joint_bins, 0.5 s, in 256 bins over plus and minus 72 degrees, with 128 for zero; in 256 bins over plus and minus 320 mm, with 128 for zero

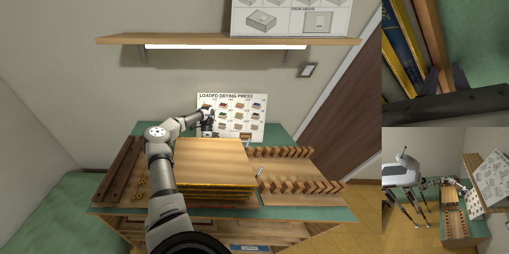R joints -24 90 102 66 -116 -105 49, 751 -84 33, -55 2 -83, 83 -1 -55, 30. Torso joints 672. Base. Head 0 39. Camera 258 0 614, 78 0 -63, 0 -100 0

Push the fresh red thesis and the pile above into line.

127 128 128 129 128 128 127 77 128 128 128 128 128 128
